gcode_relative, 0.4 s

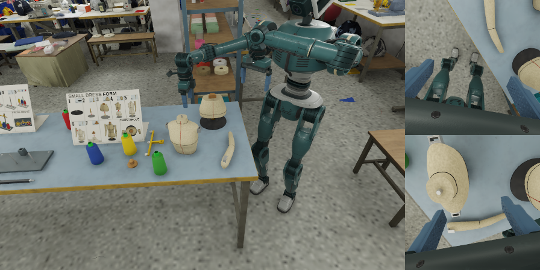R 569 -294 284, 0 1 -100, -85 -53 0, 83. L 416 -13 402, 0 0 -100, 0 -100 0, 110. Base. Camera 1244 503 906, -53 -56 -63, -69 72 -5

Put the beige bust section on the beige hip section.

T1 G91 G1 X54.0 Y10.4 Z3.2 A0.1 B0.2 C-3.3 S82.5
